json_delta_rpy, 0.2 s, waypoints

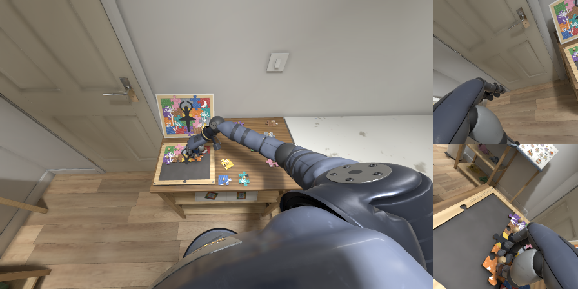R 533 -114 37, 0 7 -100, 27 96 6, 7, tips 15 35 124, 24 58 126, 6 55 125, -10 40 64, -21 39 58. L 351 355 386, 0 0 -100, -100 0 0, 96, tips 15 12 123, 21 -106 124, 4 -106 125, -13 -107 122, -28 -104 102. Base. Head -26 54. Camera 116 -32 697, 53 -26 -81, -44 -90 0

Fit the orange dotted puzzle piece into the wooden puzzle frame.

{"right": {"position": {"x": 0.4, "y": 0.5, "z": -6.5}, "rotation": {"roll": 0.1, "pitch": 0.2, "yaw": 0.0}, "grip": 0.05, "thumb": {"thumb_x": -0.1, "thumb_y": 1.7, "thumb_z": -0.4}, "index": {"index_x": -0.3, "index_y": -0.5, "index_z": -0.3}, "middle": {"middle_x": -0.1, "middle_y": -0.6, "middle_z": -0.1}, "ring": {"ring_x": -0.7, "ring_y": 0.2, "ring_z": 1.1}, "little": {"little_x": 0.3, "little_y": 0.0, "little_z": 0.0}}, "left": {"position": {"x": 0.2, "y": 0.2, "z": -0.1}}, "base": {"forward": 0.3, "left": -0.1, "turn_left": 0.0}, "head": {"pan": 0.7, "tilt": -0.1}}
